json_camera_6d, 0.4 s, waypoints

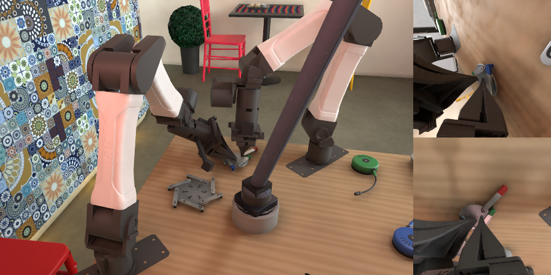R 98 42 910, -5 94 35, 100 6 -2, 0. L 74 56 906, 80 34 49, -58 62 53, 0. Camera 1327, -2 -86 -51
{"right": {"position": [0.098, 0.042, 0.910], "rotation": [0.040, -0.346, 0.938, 0.998, 0.057, -0.022], "gripper": 0.000}, "left": {"position": [0.074, 0.056, 0.906], "rotation": [0.123, 0.711, -0.693, -0.581, 0.618, 0.530], "gripper": 0.000}}

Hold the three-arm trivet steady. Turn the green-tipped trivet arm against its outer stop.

{"right": {"position": [0.098, 0.047, 0.913], "rotation": [0.040, -0.346, 0.938, 0.998, 0.057, -0.022], "gripper": 0.000}, "left": {"position": [0.074, 0.056, 0.906], "rotation": [0.130, 0.697, -0.705, -0.561, 0.638, 0.528], "gripper": 0.000}}
